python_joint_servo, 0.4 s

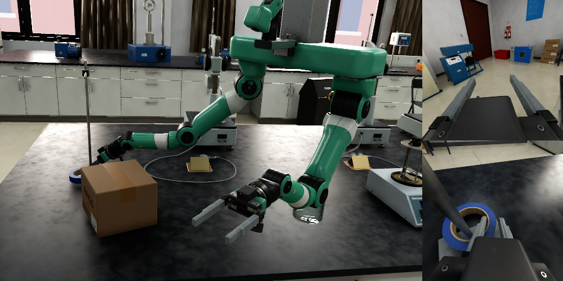R joints 48 40 48 157 42 -150, 380 -710 39, 30 -71 -63, -92 -39 0, 28. L joints 0 33 89 0 -39 0, 652 200 276, 99 0 -11, 0 -100 0, 80. Torso joints 206. Base. Camera 1192 630 711, -73 -60 -33, -65 75 6
right.servo_j([0.831, 0.703, 0.843, 2.740, 0.729, -2.618])
right.gripper.move(0.028)
left.servo_j([0.000, 0.581, 1.555, -0.003, -0.680, 0.000])
left.gripper.move(0.080)
torso.move(0.206)
base.move(0.000, 0.000, 0.000)

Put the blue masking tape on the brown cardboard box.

right.servo_j([0.837, 0.716, 0.795, 2.741, 0.692, -2.612])
